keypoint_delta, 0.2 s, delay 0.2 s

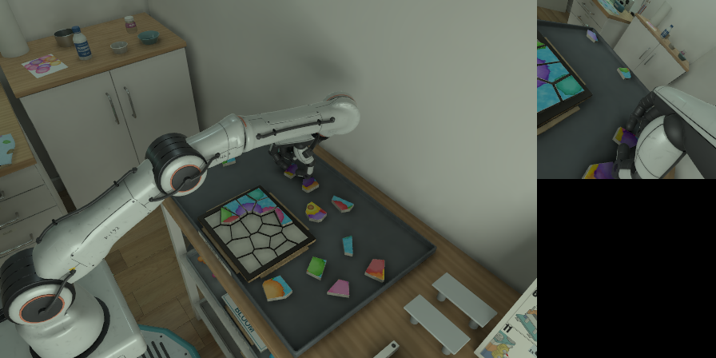R 48 794 893, 4 100 6, -78 0 63, 15, tips 24 41 155, 25 92 157, 9 62 105, -14 57 93, -31 55 84. Base. Camera 807, -2 68 74, 100 3 0

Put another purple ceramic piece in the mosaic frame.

R499502500489500510513500492t500506498i501494498m500500495r500500496l501501496 B500500500
